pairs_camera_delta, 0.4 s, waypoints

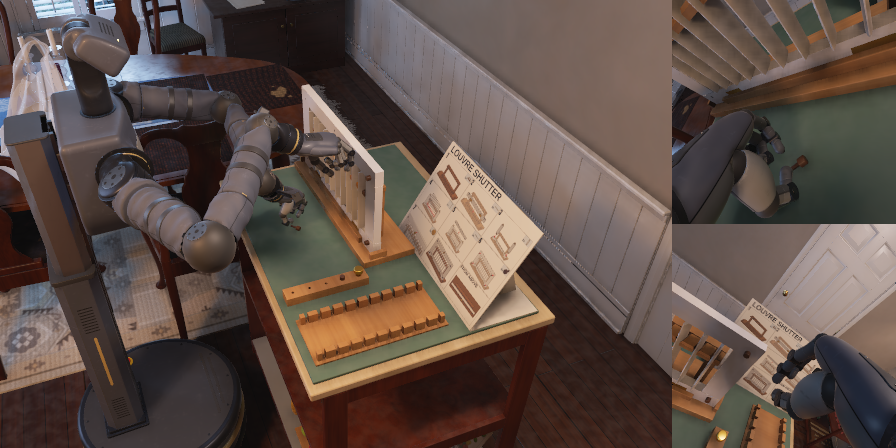R -4 -126 1492, 33 66 68, 88 -48 4, 13, tips 14 37 124, 23 56 125, 4 74 125, -10 41 66, -21 39 59. L -121 -10 1853, 1 78 63, -55 53 -64, 8, tips 17 -30 107, 18 -63 108, 6 -43 74, -10 -40 66, -21 -39 59. Base. Camera 1191, -1 -78 -63

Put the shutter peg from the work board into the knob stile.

R: position x=+0 y=+0 z=+0 thumb thumb_x=+0 thumb_y=+0 thumb_z=+0 index index_x=+0 index_y=+0 index_z=+0 middle middle_x=+0 middle_y=+0 middle_z=+0 ring ring_x=+0 ring_y=-1 ring_z=-1 little little_x=+1 little_y=-1 little_z=-1 | L: position x=+0 y=+26 z=+21 rotation rx=-0.1 ry=-3.8 rz=-3.0 grip=-1 thumb thumb_x=+0 thumb_y=+0 thumb_z=+0 index index_x=+0 index_y=+1 index_z=+0 middle middle_x=+0 middle_y=+0 middle_z=+0 ring ring_x=+0 ring_y=+0 ring_z=+0 little little_x=+1 little_y=+0 little_z=+0 | base forward=+0 left=+0 turn_left=+0.0
